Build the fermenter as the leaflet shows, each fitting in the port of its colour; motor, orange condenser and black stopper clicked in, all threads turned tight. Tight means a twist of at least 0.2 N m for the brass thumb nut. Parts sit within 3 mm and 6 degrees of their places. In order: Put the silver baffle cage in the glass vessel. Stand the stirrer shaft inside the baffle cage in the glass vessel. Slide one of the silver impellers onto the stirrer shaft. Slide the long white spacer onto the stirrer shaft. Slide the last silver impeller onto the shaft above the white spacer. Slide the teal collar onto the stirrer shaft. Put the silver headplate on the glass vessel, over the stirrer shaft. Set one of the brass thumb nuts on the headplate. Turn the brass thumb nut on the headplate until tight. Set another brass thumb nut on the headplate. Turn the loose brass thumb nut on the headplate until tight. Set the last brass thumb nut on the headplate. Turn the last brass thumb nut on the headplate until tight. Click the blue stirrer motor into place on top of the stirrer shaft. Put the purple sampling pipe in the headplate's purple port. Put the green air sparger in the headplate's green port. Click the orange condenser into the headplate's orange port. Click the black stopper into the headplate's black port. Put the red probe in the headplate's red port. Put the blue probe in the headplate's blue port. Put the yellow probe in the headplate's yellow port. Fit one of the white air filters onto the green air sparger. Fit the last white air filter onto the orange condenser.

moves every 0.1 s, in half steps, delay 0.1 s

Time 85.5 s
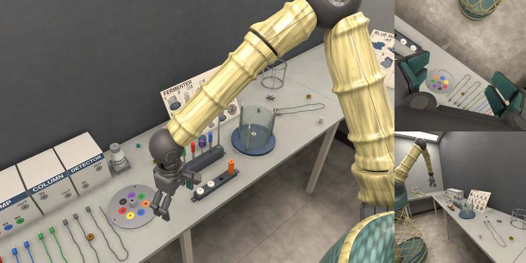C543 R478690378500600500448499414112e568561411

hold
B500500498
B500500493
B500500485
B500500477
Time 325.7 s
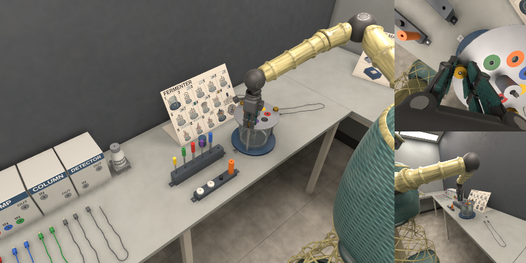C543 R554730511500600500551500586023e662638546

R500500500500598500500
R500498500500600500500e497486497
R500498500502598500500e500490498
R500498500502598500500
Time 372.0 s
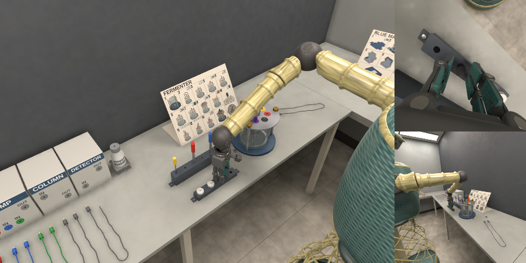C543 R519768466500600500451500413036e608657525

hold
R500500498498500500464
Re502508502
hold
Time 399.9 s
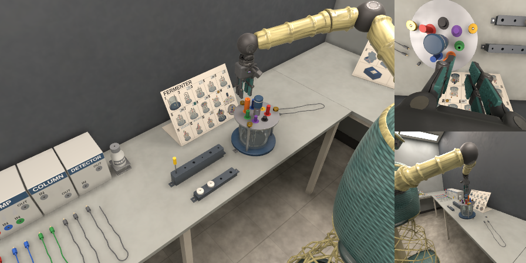C543 R545702531500600501408501460031e662625543

R424520433e415508478
R424522433e414510474
R424522433e416512471
R424522433e415514467
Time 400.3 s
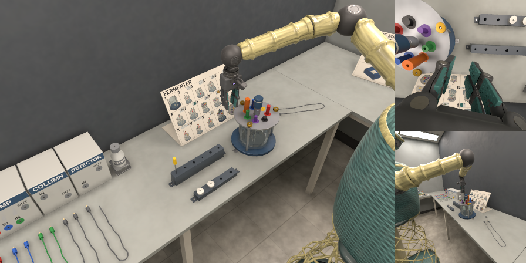C543 R528707516501600501408501460031e643627539

R424522435e419514465
R424522435e420516462
R424522433e419518458
R424522433e420518454
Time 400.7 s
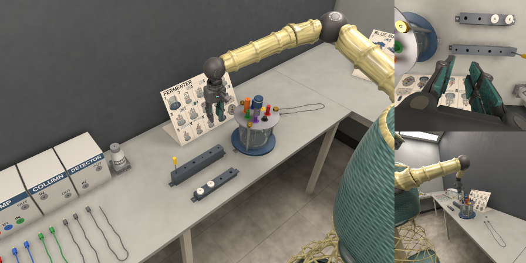C543 R511712502501600500408501460031e624630531

R424522435e424518451
R426520434e425522449
R426522432e426524444
R424522435e425524439
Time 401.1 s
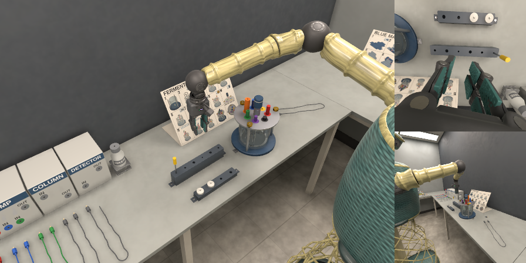C543 R494717488501600500408501460031e606635520

R424522435e429526436
R429520438e435526436
R437518446e444524441
R452514459
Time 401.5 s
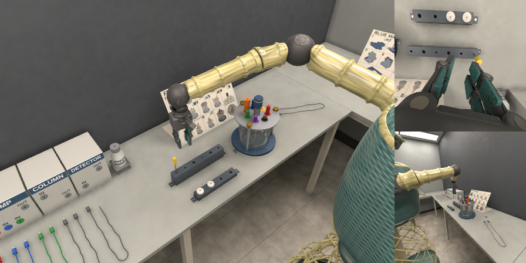C543 R477722474501600500408501460031e589641506

R467510472
R483502487498500502500
R495500497
hold
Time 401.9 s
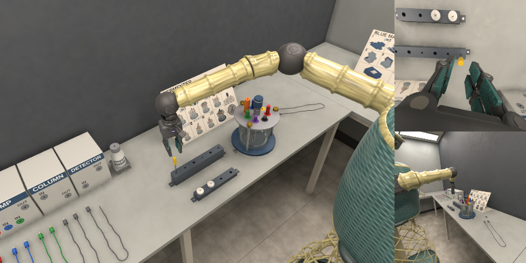C543 R469724467501600500408500460031e582644498

hold
R500516500
R500536500e496524501
R498550502e494532499
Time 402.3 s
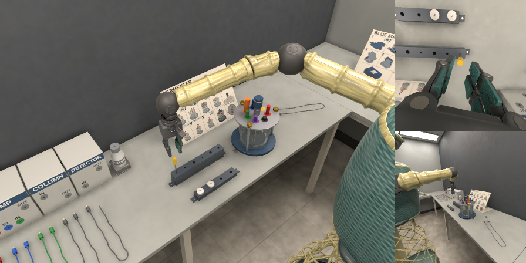C543 R469725467500600500408500460031e582644498

R498556502e496532499
R500554500e493530497
R502548498e498524498
R502528500e496516499
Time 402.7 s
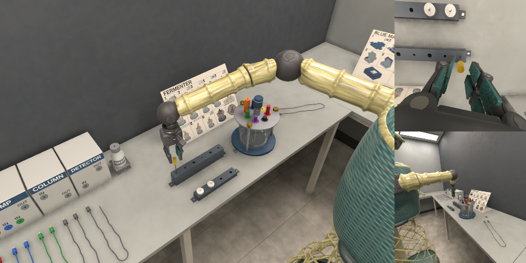C543 R468737468500600499408500460031e581652498

hold
hold
R500498498502500502469
hold
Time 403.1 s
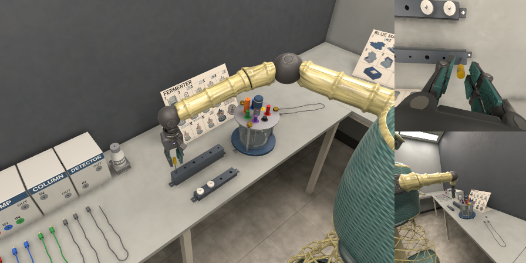C543 R469741468500600500408500460031e580653498

R500500500500500500500
hold
hold
hold
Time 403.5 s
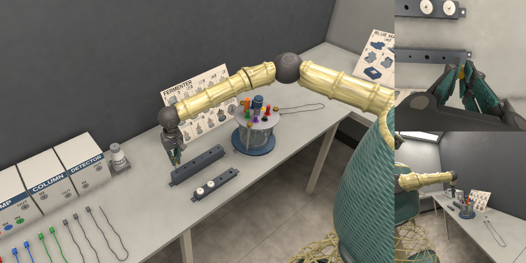C543 R468741467500600500408500460009e580653498

R500476500
R500450500
R500430500e507464503
R504422501e510462506
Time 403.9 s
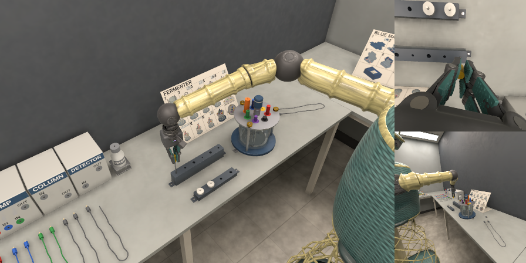C543 R468736468500600500408500460009e581650498

R519418514500506500500e523454522
R539420530500512498500e539446537
R559428546500516498500e559444553
R574440557500520498500e569446561
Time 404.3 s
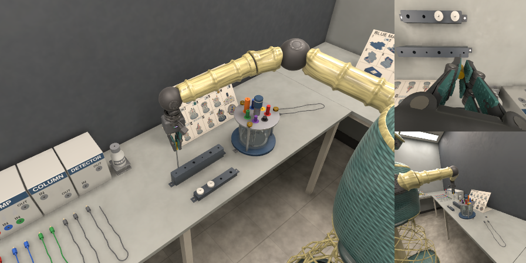C543 R473718470499600501407500464009e586639502

R579448561498524498500e578452565
R579450562500524498500e579456561
R581452562500524498500e582458556
R581452562500524498500e583460551
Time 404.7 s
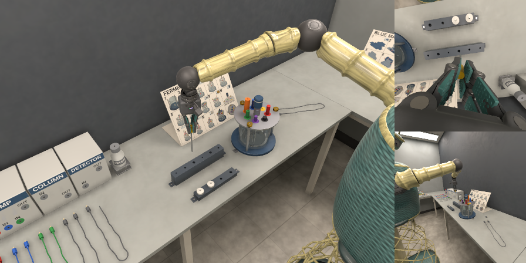C543 R489706483499600501402499480009e603628516

R581452562500524498500e584462547
R581452562500524498500e585462543
R581452562500524498500e586464538
R581452562500524498500e587468534
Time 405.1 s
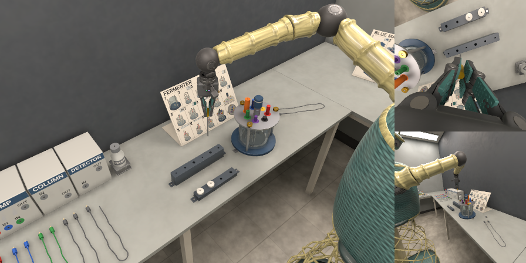C543 R507695496499600501400499498009e622619526

R581452562500524498500e589470532
R581452562500524498500e590472527
R581452562500524498500e589474523
R581452562500524498500e590474519
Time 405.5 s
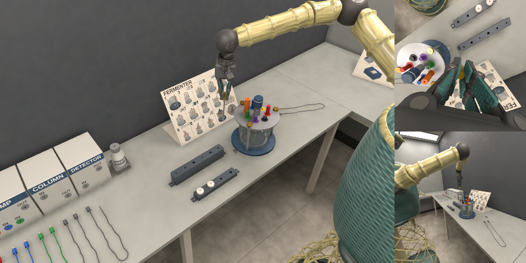C543 R525685509499600500401499516009e642612533

R581452562500524498500e590476517
R581452562500524498500e589480513
R582458564500524498500e588484511
R584462566500526498500e590490509
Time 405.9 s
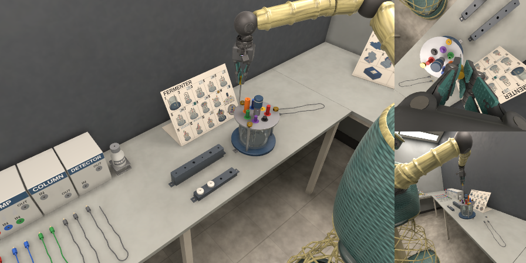C543 R544674522499600500406499533009e662607536

R586474565500526498500e590496509
R584494564500526500500e586504510
R576528559500522500500e576518512
R566562549500518498500e563532515
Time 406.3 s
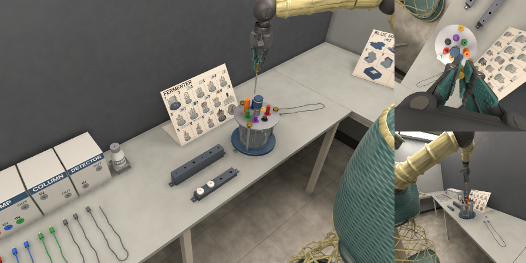C543 R562669536499600500414499551009e682607538

R547582539500514498500e542536515
R535584527500512500500e530536514
R524568515502508500500e521530512
R516546509502504500500
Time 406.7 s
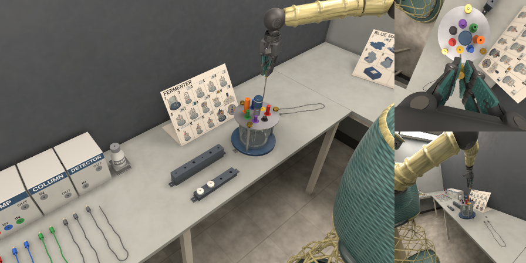C543 R574685545500600499420500561009e693614541

R507522505
hold
hold
hold
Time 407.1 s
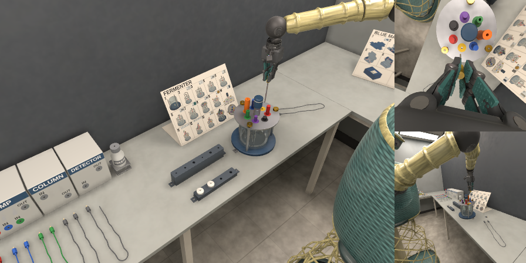C543 R577692546500600500422500562009e695617542

R491506488
R483514479
R483520477
R486522481e484510503
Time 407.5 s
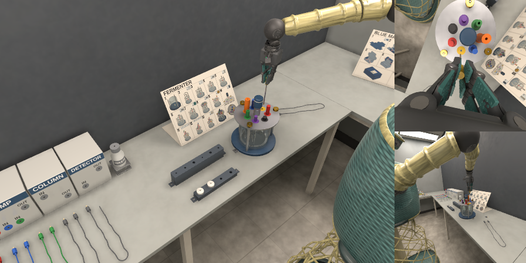C543 R574694544500600500422500562009e693616542

R494522489e491512504
R500522498e497512505
R500520500
R500522498
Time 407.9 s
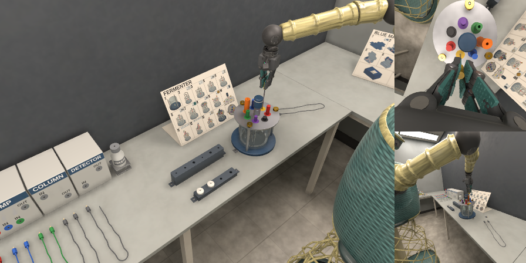C543 R573699542500600500422500562009e690618543

R500528498
R500538498
R500556500e492526508
R500568500e490534510
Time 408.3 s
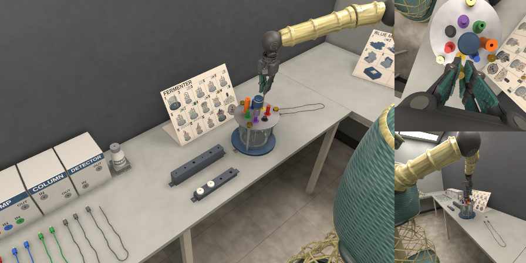C543 R573706542500600501422500562009e689620544

R500574498e488534511
R500570498e490534510
R500558498
R500542498
